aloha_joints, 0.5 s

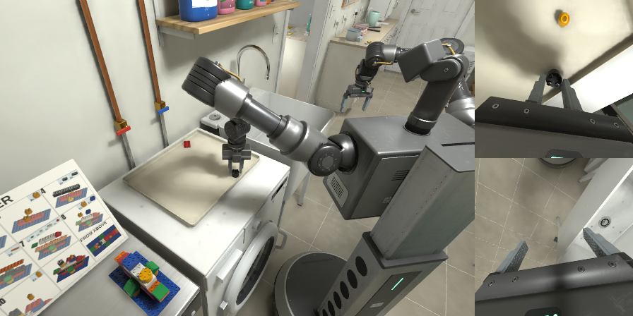R joints 120 16 -117 86 -75 30 156, 576 -173 142, 0 0 -100, 0 100 0, 110. L joints -17 124 -8 138 -48 3 -43, 301 467 36, 0 0 -100, -10 -99 0, 32. Torso joints 647. Base. Camera -460 598 733, 76 -14 -63, -15 -99 3
[-0.289, 2.171, -0.147, 2.417, -0.836, 0.058, -0.758, 0.29, 2.095, 0.285, -2.042, 1.494, -1.302, 0.524, 2.731, 1.00, 0.647, 0.000, 0.000, 0.000]

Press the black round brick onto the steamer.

[-0.230, 2.197, -0.154, 2.429, -0.847, 0.107, -0.747, 0.00, 2.096, 0.288, -2.041, 1.499, -1.301, 0.522, 2.733, 1.00, 0.647, 0.000, 0.000, 0.000]
